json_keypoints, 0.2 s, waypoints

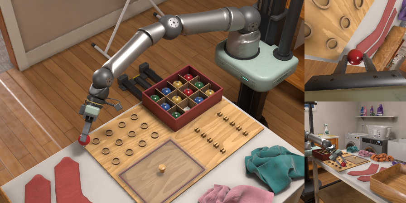R 905 -6 67, 66 28 -69, 44 61 67, 43. Base. Camera 1362 920 1275, -45 -53 -72, -76 65 -1
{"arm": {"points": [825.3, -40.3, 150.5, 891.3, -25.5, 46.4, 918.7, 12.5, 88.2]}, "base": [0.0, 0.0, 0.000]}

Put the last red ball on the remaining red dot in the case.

{"arm": {"points": [819.4, -43.2, 152.5, 878.3, -12.7, 49.0, 905.4, 14.1, 86.0]}}
